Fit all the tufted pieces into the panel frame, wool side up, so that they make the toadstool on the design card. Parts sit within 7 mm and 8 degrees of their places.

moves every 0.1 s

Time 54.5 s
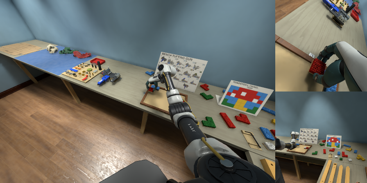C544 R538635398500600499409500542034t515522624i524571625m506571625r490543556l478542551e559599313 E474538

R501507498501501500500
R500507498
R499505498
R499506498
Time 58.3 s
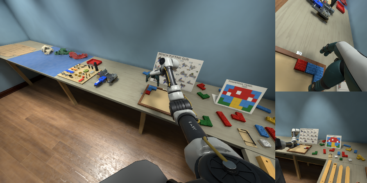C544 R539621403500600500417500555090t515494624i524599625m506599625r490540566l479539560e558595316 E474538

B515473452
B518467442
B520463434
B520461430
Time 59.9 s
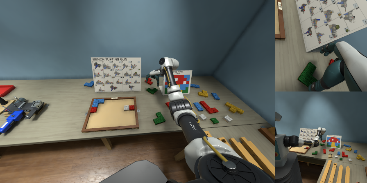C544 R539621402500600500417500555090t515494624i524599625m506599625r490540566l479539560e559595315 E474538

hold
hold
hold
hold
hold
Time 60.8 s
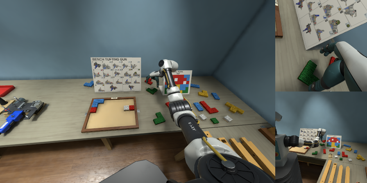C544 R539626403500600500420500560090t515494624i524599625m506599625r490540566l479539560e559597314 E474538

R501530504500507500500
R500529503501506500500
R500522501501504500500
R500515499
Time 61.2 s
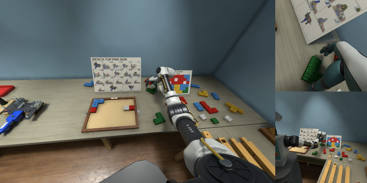C544 R539639405500600500426500567090t515494624i524599625m506599625r490540566l479539560e557601312 E474538

hold
R499501498
hold
hold
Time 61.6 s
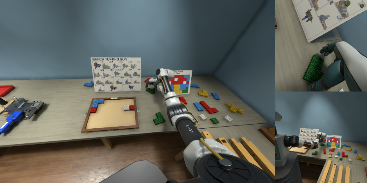C544 R539641405500600500426500567090t515494624i524599625m506599625r490540566l479539560e557601312 E474538

R499501499
R498505498500501500500
R498507498
R499507498t500505500i500495500m500495500
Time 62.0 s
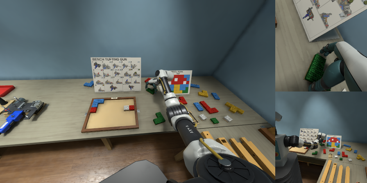C544 R539644405500600500426500568089t515495625i524599625m506599625r490540566l479539560e557602311 E474538

R499504499
R499502499t500504500i500496500m500495500
Rt500504500i500496500m500495500
Rt500504500i500496500m500495500
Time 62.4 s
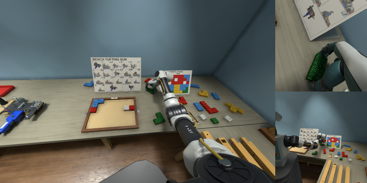C544 R539646405500600500426500568077t515500624i524592625m506592625r490540566l479539560e556602311 E474538

R500498498t500504500i500496500m500495500
Rt500503500i500499500m500499500
R500497498t500510501i500497501m500497500r500500498l500500498
R499494498t500516501i500494501m500494500r500500497l501500497
R499487499t500517501i500492501m500492500
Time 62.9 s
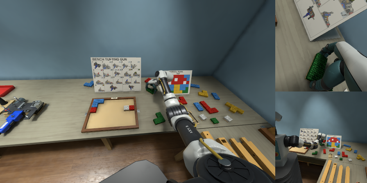C544 R539645405500600500426500568075t515502625i524592626m506592625r490540564l479539557e556602311 E474538

R500480498i499492500m500491499r500500497l501501497
R498470497500501499500r500500497
R495464495500503500500l500500498
R487467490500509500500t501516500r500500497l500500498
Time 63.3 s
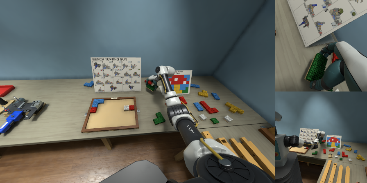C544 R537633404500600500429500570074t515502625i523591626m507591625r490540561l479540555e558601311 E474538

R480477484500514500500
R475488480500517500500r500501497l500501498
R474495480500518500500
R473499480500519500500
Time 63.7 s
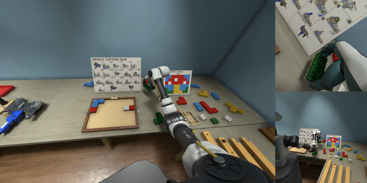C544 R527629397500600500449500586074t515502625i523591626m507591625r490541557l478541552e555610305 E474538

R473501479500519500500r500501499l500501498
R473502479500519500500
R473501479500519500500
R473501479499519500500r499501499
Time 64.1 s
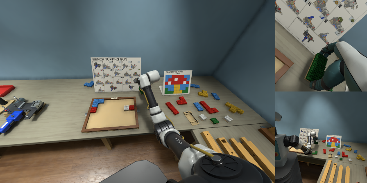C544 R516630388500600500476499597074t515502625i523591626m507591625r490542557l478542551e542619298 E474538

R473501479499519500500
R474502480500518499500
R477501482500517499500
R482500486500513500500
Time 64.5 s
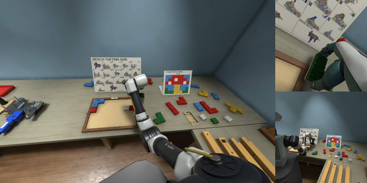C544 R506631380500600500502500600074t515502625i523591626m507591625r489542556l478542551e525622290 E474538

R488499491500508500500
R494499495500504499500
hold
hold
hold
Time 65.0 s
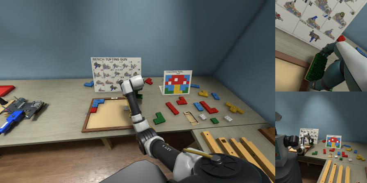C544 R503632379500600500507500600074t515502625i523591626m507591625r489542556l478542551e520622287 E474538

hold
B499502501
B497509503
B494519507
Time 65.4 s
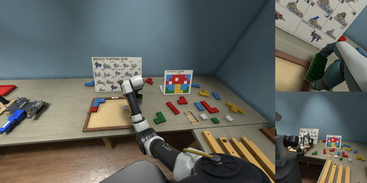C544 R503632378500600500507500600074t515502625i523591626m507591625r489542556l478542551e520622287 E474538

B490528511
B487536514
B484543516
B482548518
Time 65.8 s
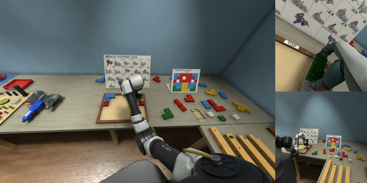C544 R503631378500600500507500600074t515502625i523591626m507591625r489542556l478542551e519622287 E474538

B480552520
B480554521
B480554521
B481552520
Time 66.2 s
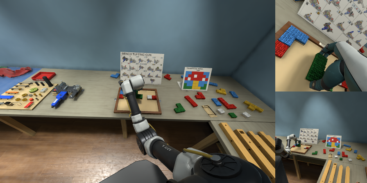C544 R504631379500600500507500600074t515502625i523591626m507591625r489542556l478542551e523622290 E474538

B482548519
B483544517
B486537514
B490529511
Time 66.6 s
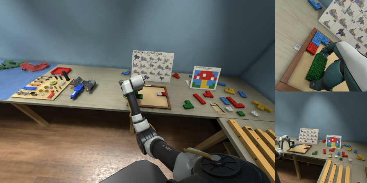C544 R504631379501600500507500600074t515502625i523591626m507591625r489542556l478542551e523623290 E474538

B493521508
B496511504
hold
hold
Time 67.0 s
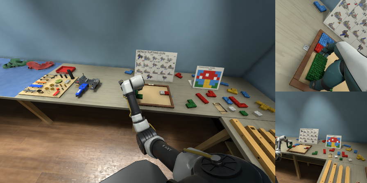C544 R504631379500600500507500600074t515502625i523591626m507591625r489542556l478542551e520622288 E474538

hold
hold
R498497497
hold
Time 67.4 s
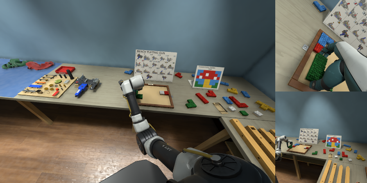C544 R503631379500600500507500600074t515502625i523591626m507591625r489542556l478542551e520622288 E474538

hold
hold
R500505499
R500511499
